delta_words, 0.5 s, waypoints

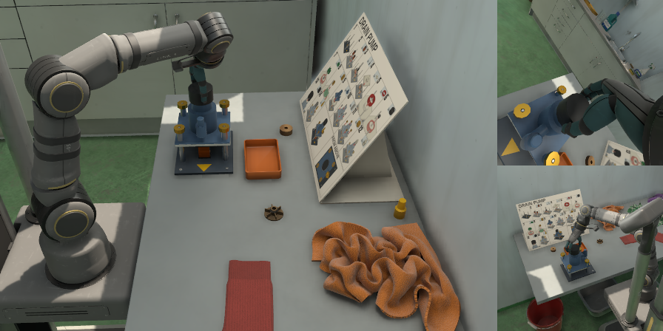R -119 635 1049, 0 100 -1, -31 1 95, 56, tips 13 7 105, 17 76 105, 3 75 105. Base. Camera 809, -1 63 77, 100 1 0

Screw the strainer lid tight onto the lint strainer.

R left 1 down 1 away 3 cw 69 close 19t500516498i500486500m500492499 B500500500
